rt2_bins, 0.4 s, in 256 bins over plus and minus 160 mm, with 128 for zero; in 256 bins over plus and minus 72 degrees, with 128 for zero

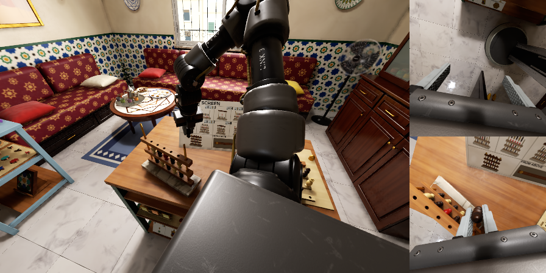R 407 -505 1031, 20 -17 -97, -64 -77 0, 20. L 376 87 1079, 0 0 -100, -97 -22 0, 110. Base. Head -62 40. Camera 91 -75 1442, 36 -68 -64, -88 -47 0

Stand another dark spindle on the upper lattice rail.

0 189 169 134 128 128 128 255 128 128 128 128 128 128 0 128 128 128 128 128
